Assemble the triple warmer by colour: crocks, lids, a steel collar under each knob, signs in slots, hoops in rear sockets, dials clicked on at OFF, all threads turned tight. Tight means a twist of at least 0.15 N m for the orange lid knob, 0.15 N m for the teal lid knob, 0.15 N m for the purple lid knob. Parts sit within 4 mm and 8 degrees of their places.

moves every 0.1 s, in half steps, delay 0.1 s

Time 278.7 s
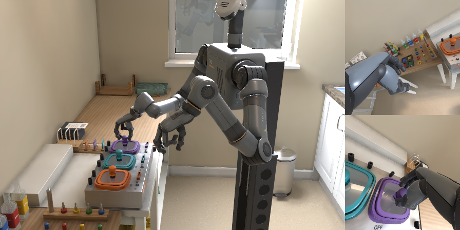C521 R443684657499600498400499507035t516521624i526573625m506573624r487540566e520651731 L501629516501600501596499527036t517480624i526427624m506427624r487460567e578647545

R501500506500390500500
R500498502498390500500
R498498500498392500500e457406568
R498498502498396500500
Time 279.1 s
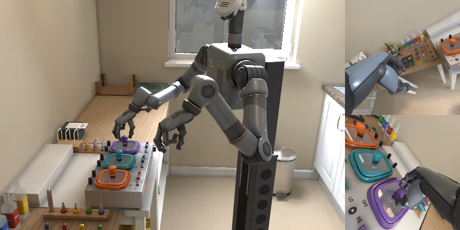C521 R444684658499600499420498439035t516521624i526573625m506573624r487540566e515635748 L501629517501600501596499527036t517480624i526427624m506427624r487460567e578647545

R497498504500400500500
R497498504498402500500
R497498504498404498500e446468472
R498496500498398498500
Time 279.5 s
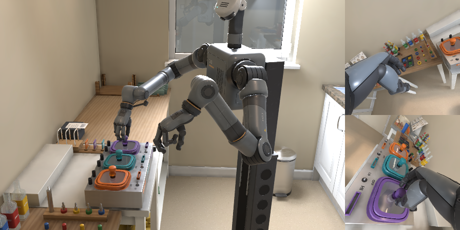C521 R443685658498600500483499402035t516521624i526572625m506573624r487540566e502621748 L501629517501600501596499527036t517480624i526427624m506427624r487460567e578647545

R499496496498392498500
R499498496500390498500
R499498496500390498500t501503500i500497500m500498501
R498498498500388498500t501506500i499494500m500496501
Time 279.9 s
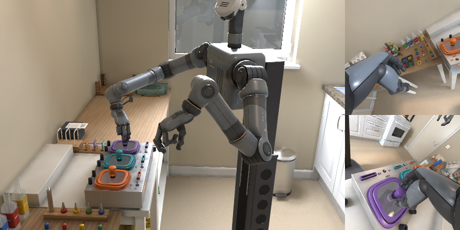C521 R443685658499600499566500425035t516521624i526572625m506573624r487540566e490622732 L501629517501600501596499527036t517480624i526427624m506427624r487460567e578647546

R498498498500400500500m500495500
R500498498502472500500t500506500i500499500m500494500
R502498502502556498500t500501499i500498499m500499499e521502546
R505500507500600498500t500505499i500496499m500498499r500500499
